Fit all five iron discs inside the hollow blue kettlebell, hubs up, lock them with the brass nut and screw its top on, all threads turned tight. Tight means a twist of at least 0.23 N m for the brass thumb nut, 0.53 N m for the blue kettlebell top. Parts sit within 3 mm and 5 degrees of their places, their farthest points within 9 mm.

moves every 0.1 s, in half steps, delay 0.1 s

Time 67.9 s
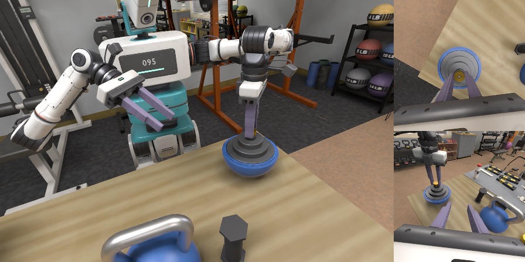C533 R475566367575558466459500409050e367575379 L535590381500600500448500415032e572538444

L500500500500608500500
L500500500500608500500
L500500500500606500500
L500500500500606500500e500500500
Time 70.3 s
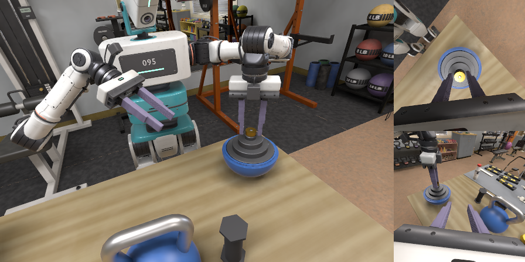C533 R475566367575557466459500409050e367575379 L535590381500600500597500475042e572544443

L501502497502456499500
L502500499500416500500e501494502
L500500500498396501500
L500500500500392500500
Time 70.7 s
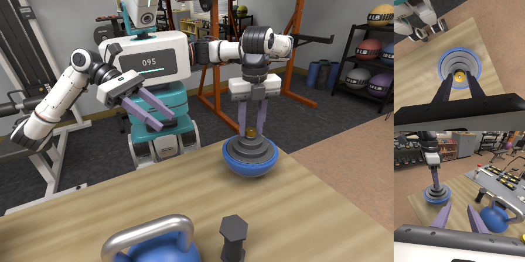C533 R475566367575558466459500409050e367575379 L535590381500600500600500508042e571543443

L500500500500392500500
L500500500500394500500e501492504
L500500500500394500500
L500500500500392500500
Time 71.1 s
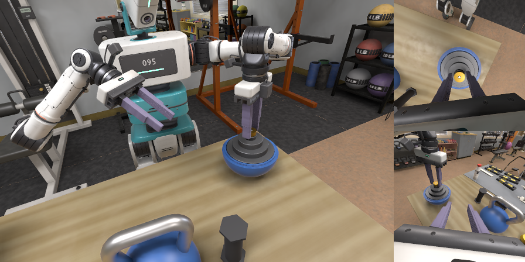C533 R475566367575558466459500409050e367575379 L535590381500600500555499583042e571542443

L500500500500392500500
L500500500500394500500
L500500500500394500500
L500500500500394500500e501492504
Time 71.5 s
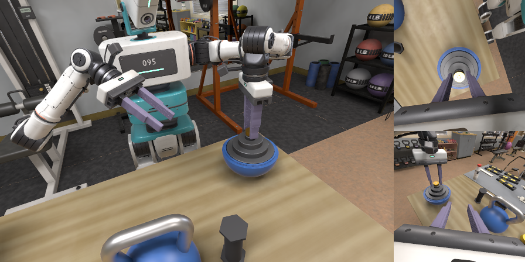C533 R475566367575558466459500409050e367575379 L535590381500600501478499598042e571542443

L500500500498392501500
L500500500498392501500
L500500500500394500500
L500500500500394500500
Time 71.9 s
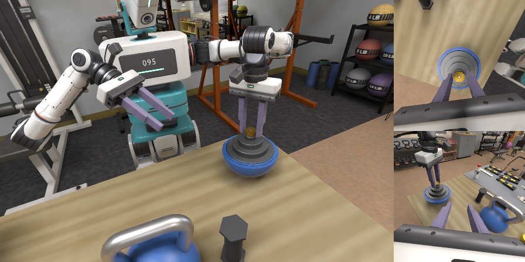C533 R475566367575557466459500409050e367575379 L535590381500600500414500551042e572541444

L500500500500392500500
L500500500500392500500e501492502
L500500500500394500500
L500500500500394500500
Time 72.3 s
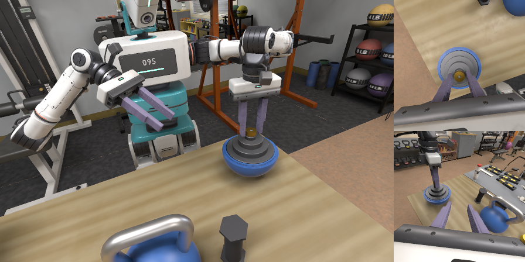C533 R475566367575557466459500409050e367575379 L535590381500600500404500473042e572540444

L500500500500394500500
L500500500500392500500
L500500500500392500500e497490499
L500500500500394500500
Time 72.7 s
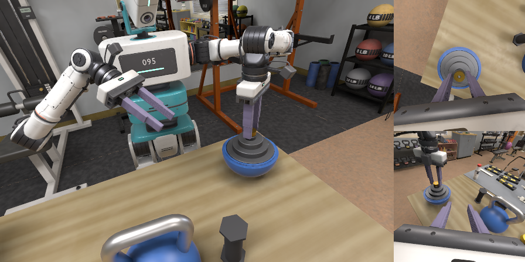C533 R475566367575558466459500409050e367575379 L535590381500600500453500412042e572539444

L500498500500394500500
L500500500500394500500
L500500500500392500500
L500500500500400500500
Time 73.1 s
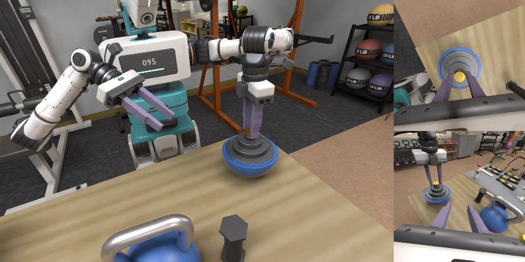C533 R475566367575558466459500409050e367575379 L535590381500600500530500405042e572538445

L500500500500438500500
hold
hold
L500500500500500500487
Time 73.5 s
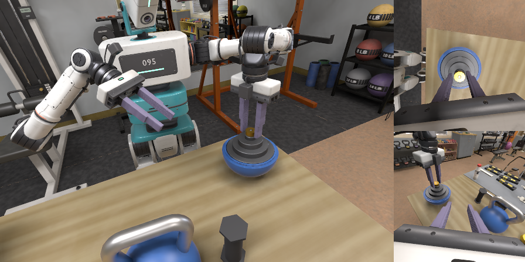C533 R475566367575558466459500409050e367575379 L535590381500600500563500423042e572538445

hold
hold
hold
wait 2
L498500501502544499495e501498502
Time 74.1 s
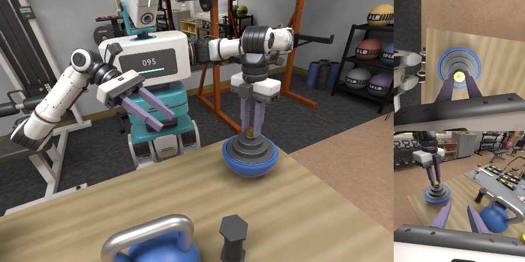C533 R475566367575558466459500409050e367575379 L535590381500600500564499423032e572538445

L498500501502590499500
L500500500500606500500
L500500500501606502500
L500500500500608500500
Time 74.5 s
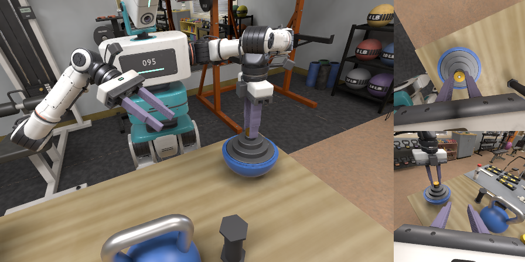C533 R475566367575558466459500409050e367575379 L535590381500600500506500400032e572538445

L500500500500608500500e500498500
L500500500500606500500
L500500500500606500500
L500500500500608500500
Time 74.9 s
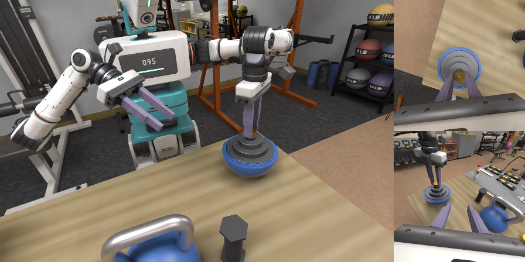C533 R475566367575557466459500409050e367575379 L535590381500600500432500427032e572538445

L500498500500608500500
L500498500500606500500
L500498500500606500500
L500498500500608500500
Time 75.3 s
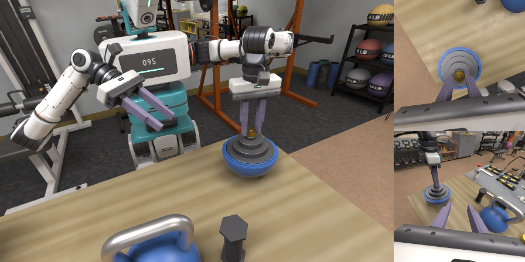C533 R475566367575558466459500409050e367575379 L535590381500600500400500498032e572540444

L498498501500608500500e500500500
L498498501500606500500
L498498501500606500500
L498498501500608500500
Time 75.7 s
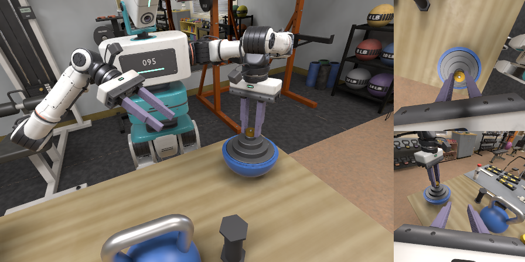C533 R475566367575558466459500409050e367575379 L535590381500600500430500571032e572541444

L498498501500608500500
L498498501500608500500
L498498501500608500500e501496502
L498498501500606500500
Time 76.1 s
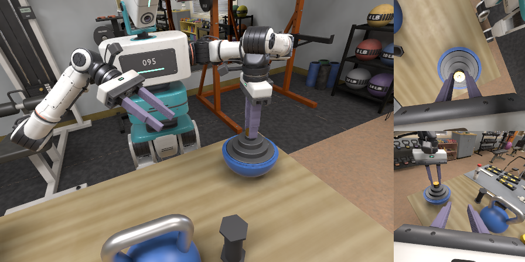C533 R475566367575558466459500409050e367575379 L535590381500600500503500600032e572542444

L498498501500606500500
L498498501500608500500
L498498501500608500500
L498498501500608500500
